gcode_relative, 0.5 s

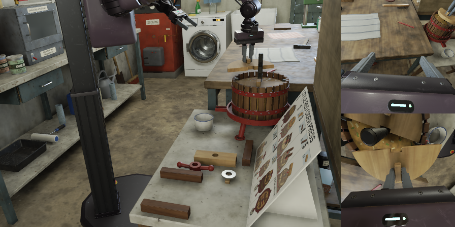R 588 -143 291, 1 10 -99, -99 13 0, 15. L 483 372 378, 63 -53 -57, -64 -77 0, 110. Base. Camera 26 -1342 624, 16 90 -40, 98 -21 -7

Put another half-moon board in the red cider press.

T1 G91 G1 X42.9 Y-24.5 Z-7.5 A2.1 B-0.2 C-20.6 S6.5
